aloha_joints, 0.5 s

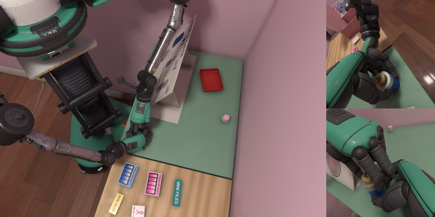R joints 71 6 -137 55 -152 -40 -72, 373 104 19, -61 51 -60, 64 77 1, 31, tips 16 23 124, 25 69 126, 7 69 125, -10 43 56, -22 41 51. L joints 83 53 -126 114 33 -21 44, 366 108 58, -1 -1 -100, -60 80 0, 39, tips 15 -18 125, 24 -72 126, 6 -71 126, -10 -40 66, -22 -39 59. Torso joints 358. Base. Camera 724 -54 939, -35 29 -89, 62 79 2
[1.450, 0.918, -2.203, 1.987, 0.577, -0.369, 0.770, 0.40, 0.015, -0.018, 0.125, 0.024, -0.072, 0.126, 0.006, -0.071, 0.126, -0.010, -0.040, 0.066, -0.022, -0.039, 0.059, 1.234, 0.103, -2.387, 0.957, -2.647, -0.697, -1.259, 0.32, 0.016, 0.023, 0.124, 0.025, 0.069, 0.126, 0.007, 0.069, 0.125, -0.010, 0.043, 0.056, -0.022, 0.041, 0.051, 0.358, 0.000, 0.000, 0.000]

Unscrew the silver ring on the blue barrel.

[1.114, 0.921, -1.880, 2.096, 0.228, -0.942, 1.427, 0.21, 0.018, -0.051, 0.115, 0.022, -0.057, 0.121, 0.005, -0.057, 0.120, -0.010, -0.040, 0.061, -0.021, -0.040, 0.056, 1.232, 0.101, -2.390, 0.954, -2.648, -0.696, -1.258, 0.17, 0.019, 0.051, 0.115, 0.021, 0.053, 0.120, 0.006, 0.056, 0.120, -0.010, 0.043, 0.056, -0.021, 0.040, 0.052, 0.358, 0.000, 0.000, 0.000]
